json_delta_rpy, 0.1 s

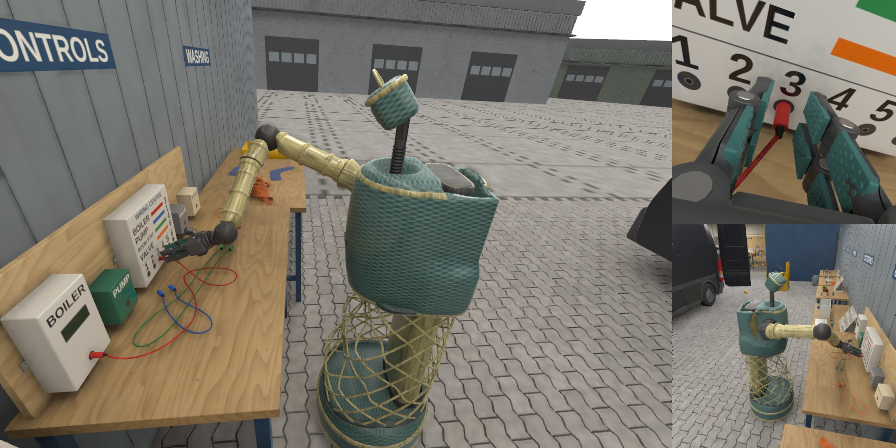R 863 -30 87, 93 4 -37, 5 -100 1, 30. Base. Camera 321 960 753, -7 -88 -47, -100 5 6

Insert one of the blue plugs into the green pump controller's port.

{"arm": {"position": {"x": -19.2, "y": 2.2, "z": 6.1}, "rotation": {"roll": 0.3, "pitch": 0.3, "yaw": -2.0}}}
